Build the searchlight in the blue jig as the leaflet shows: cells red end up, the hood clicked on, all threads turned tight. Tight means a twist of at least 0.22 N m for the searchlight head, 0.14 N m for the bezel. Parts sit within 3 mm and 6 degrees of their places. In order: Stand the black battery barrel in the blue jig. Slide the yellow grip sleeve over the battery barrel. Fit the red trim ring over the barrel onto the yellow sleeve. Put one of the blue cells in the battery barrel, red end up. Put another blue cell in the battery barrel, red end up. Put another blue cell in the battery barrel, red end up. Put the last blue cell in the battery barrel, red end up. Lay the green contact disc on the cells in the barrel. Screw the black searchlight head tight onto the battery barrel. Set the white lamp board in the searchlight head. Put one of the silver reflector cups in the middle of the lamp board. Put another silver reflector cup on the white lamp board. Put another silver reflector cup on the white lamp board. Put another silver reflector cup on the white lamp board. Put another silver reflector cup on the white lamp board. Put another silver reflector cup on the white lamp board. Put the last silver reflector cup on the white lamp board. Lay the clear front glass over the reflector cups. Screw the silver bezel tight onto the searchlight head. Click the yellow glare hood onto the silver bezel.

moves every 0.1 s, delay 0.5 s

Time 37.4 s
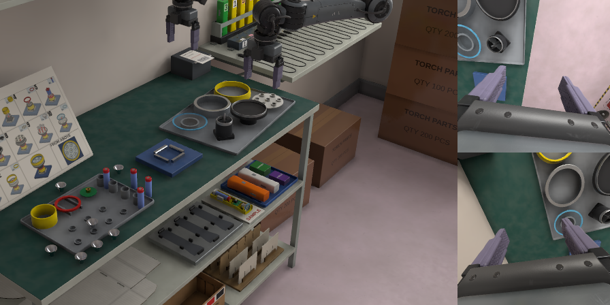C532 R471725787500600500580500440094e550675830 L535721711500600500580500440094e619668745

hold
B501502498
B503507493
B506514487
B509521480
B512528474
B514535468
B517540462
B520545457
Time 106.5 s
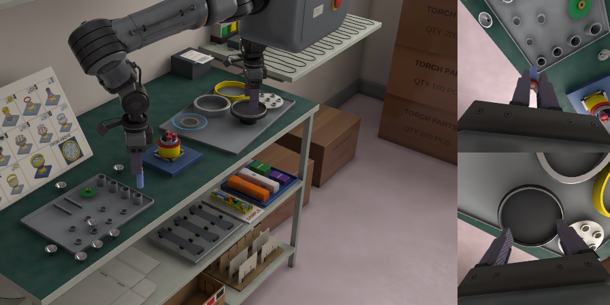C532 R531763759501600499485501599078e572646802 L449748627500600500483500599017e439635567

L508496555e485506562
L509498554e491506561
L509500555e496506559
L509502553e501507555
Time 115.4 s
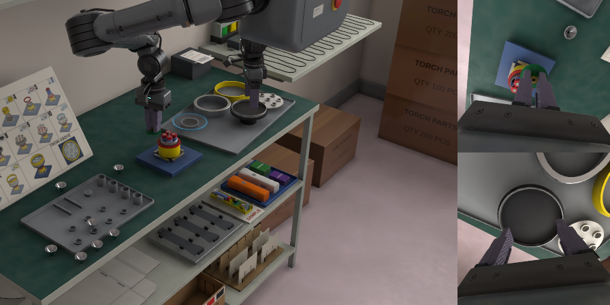C532 R531763759501600499485501599078e572646802 L457749683499600500409499541013e425651624

hold
R497507497 L500508500
R495514495501500501500 L499515500499500501500
R497516496 L499515499
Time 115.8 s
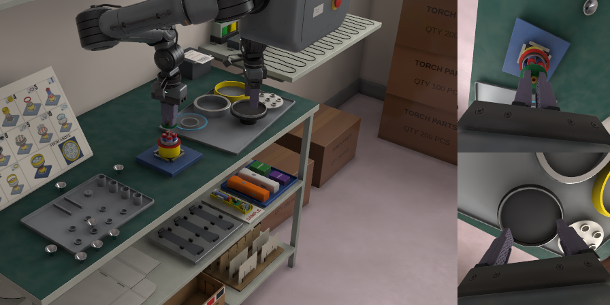C532 R531763759501600499485501599078e572646802 L466749692499600500409500541013e427653637

R499514499 L500511500
R500508500 L500510500
R500503500500500500516 L500509500
L500505500
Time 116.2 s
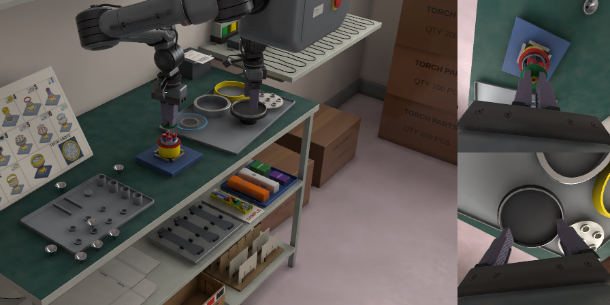C532 R530765759500600500485501599078e570648801 L466752692500600500409500541013e428655637

hold
hold
hold
hold
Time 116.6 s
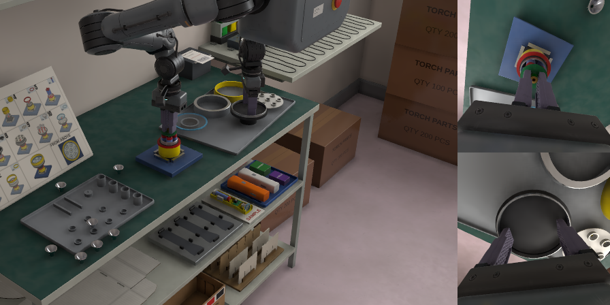C532 R530769758500600500485500599078e568650801 L466756692499600499409499541013e429657637

hold
hold
L500501500500500500510
L500501500500500500509
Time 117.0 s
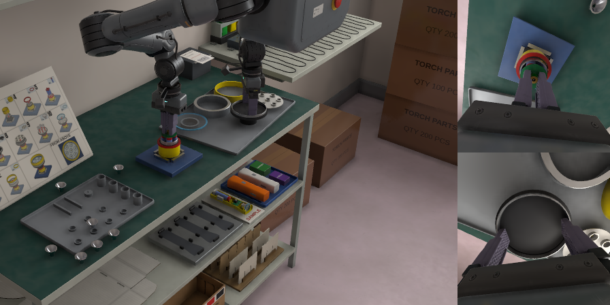C532 R530770758500600500485500599093e568650801 L466757692499600499409499541013e429657637

hold
hold
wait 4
R500489500 L500489500
R498478498500499500500 L499480497
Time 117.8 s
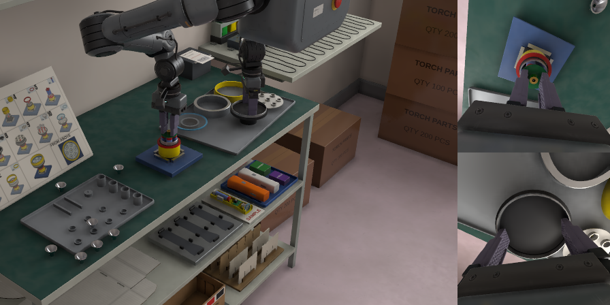C532 R530770758500600500485500599093e568650801 L466758692499600499409499541022e429657637

R491473493500493500500 L490482483
R485475484500486500500 L481490465500500500521e490486463
R477478475500482500500 L476496453e491485451
R474482472500482500500 L475500451
R473484472500482500500 L474501452
R473486471500482499500e455496487 L475502452
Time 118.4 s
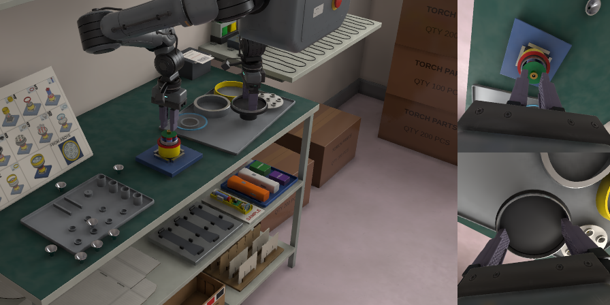C532 R529763757500600500483500599093e569648801 L465752691499600500409499541022e428655636

R472488470500481499500e455497484 L475503452
R472489471500481500500e459497482 L474504452
R473489470499482500500e461495480 L475504452
R472490470499482500500e463497477 L475504452
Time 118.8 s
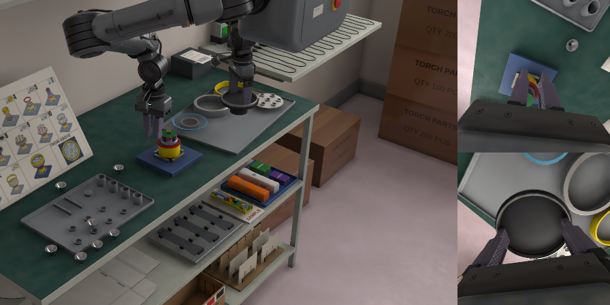C532 R518754746500600500455500589093e553646799 L453751669499600499409499541029e424648610

R471490470500482500500e464497475 L474505452
R472491470500482500500 L475506452500500499500
R472491470500481500500 L475506452
R472492470500481500500 L474506452
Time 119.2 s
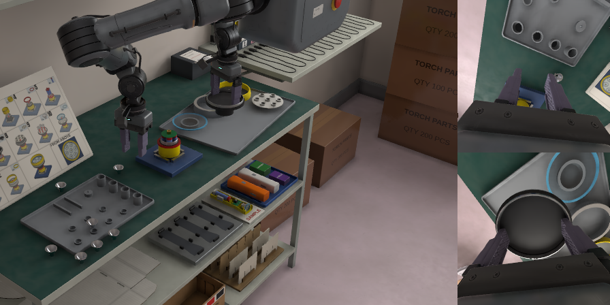C532 R507749734500600500434500575093e538645794 L443752650499600499409499541043e427644592

R471493469500482500500 L474507452
R471493470500482500500 L475508453
R472493470500482500500 L475508453
R472494470499482500500 L475509453
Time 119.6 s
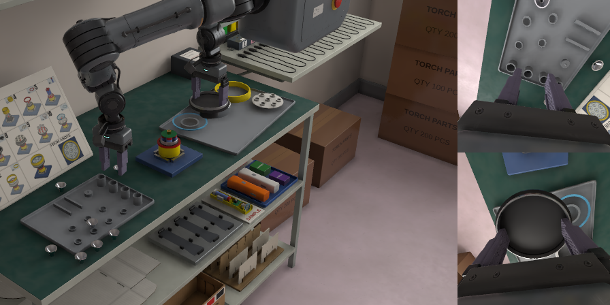C532 R494745721500600500416501554093e522643783 L431754629500600499409500541043e435638574

R471496469499482501500 L475511453
R472498471500482501500 L475512453
R478501476500485500500 L476515454
R484503482500489500500 L478518457
